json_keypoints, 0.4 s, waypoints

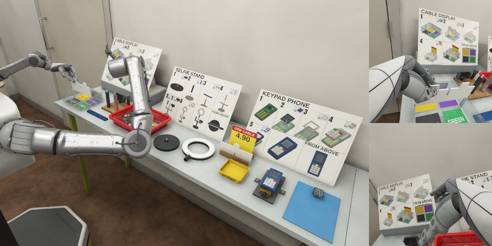R 625 -162 292, 30 77 -56, 95 -23 20, 104, tips 9 -10 133, 25 112 135, 7 113 135, -11 113 131. L 564 271 132, 12 -70 -70, -99 -9 -8, 0, tips 17 -42 134, 25 -57 135, 7 -57 135, -11 -47 60. Base. Camera -152 -1089 705, 70 50 -52, 61 -79 5
{"right": {"points": [588.9, -254.9, 359.7, 566.2, -148.3, 280.0, 684.1, -176.6, 304.6], "thumb": [8.8, -9.9, 133.1], "index": [24.9, 112.2, 134.9], "middle": [6.5, 112.7, 135.4], "ring": [-11.4, 113.1, 131.4]}, "left": {"points": [549.6, 354.8, 215.8, 554.6, 269.7, 130.8, 574.4, 271.5, 132.4], "thumb": [17.3, -42.5, 133.7], "index": [25.5, -57.0, 135.3], "middle": [7.0, -56.9, 134.6], "ring": [-10.8, -46.7, 60.3]}, "base": [0.0, 0.0, 0.000]}

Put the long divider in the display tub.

{"right": {"points": [589.0, -254.8, 359.5, 566.4, -148.3, 279.8, 684.2, -176.6, 304.5]}, "left": {"points": [550.4, 354.6, 210.2, 555.2, 269.4, 125.2, 575.4, 271.3, 126.9], "thumb": [16.3, -55.4, 129.5], "index": [24.0, -49.9, 132.9], "middle": [6.7, -51.3, 131.6], "ring": [-10.8, -46.0, 60.6]}}
